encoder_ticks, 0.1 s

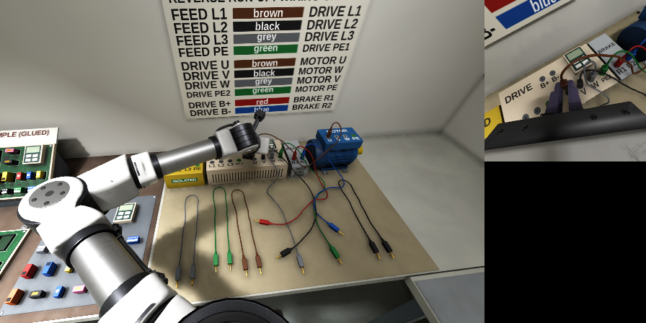R joints -53 92 91 120 126 59 121, 811 -105 137, 67 -25 -70, -33 -94 2, 11. Torso joints 663. Base. Head -6 43. Camera 252 -8 607, 72 -7 -69, -10 -100 0
1446,3091,3080,3408,3483,2724,3427,11,663,0,0,2048,1984,2543

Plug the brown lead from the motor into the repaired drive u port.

1446,3073,3084,3410,3500,2729,3428,0,665,0,0,2048,1983,2542
